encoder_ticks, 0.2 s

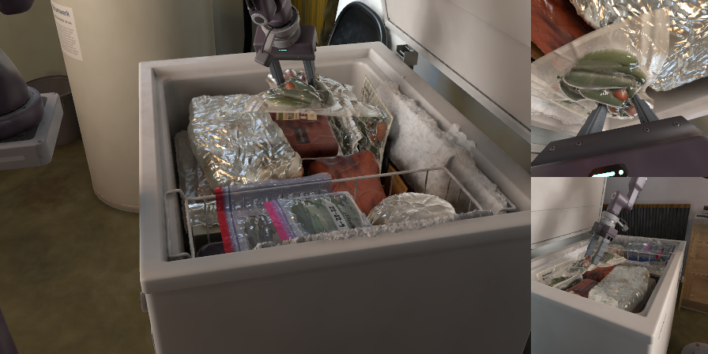R joints -14 67 23 91 -128 3 81, 594 354 841, 28 44 -85, -90 43 -7, 55. Camera 335 -671 1292, 15 82 -55, 98 -19 -2
1889,2807,2315,3082,587,2080,2973,55

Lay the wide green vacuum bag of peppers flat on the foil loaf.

1829,2827,2191,2963,586,1908,2922,46
